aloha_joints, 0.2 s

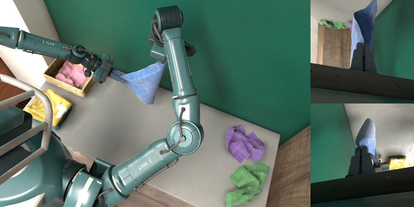R joints 130 37 -97 71 -66 106 125, 503 -233 1242, 16 9 -98, -99 -4 -16, 2. L joints 119 18 -131 95 21 18 77, 501 -82 1025, 15 -84 -51, 99 9 15, 2. Torso joints 367. Base. Camera -14 -397 1911, 46 15 -88, 39 -92 5
[2.076, 0.317, -2.288, 1.664, 0.361, 0.311, 1.350, 0.02, 2.272, 0.651, -1.699, 1.241, -1.145, 1.843, 2.174, 0.02, 0.367, 0.000, 0.000, 0.000]

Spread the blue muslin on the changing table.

[2.267, 0.241, -2.448, 1.659, 0.348, 0.414, 1.476, 0.04, 2.259, 0.657, -1.702, 1.250, -1.158, 1.822, 2.170, 0.00, 0.366, 0.000, 0.000, 0.000]
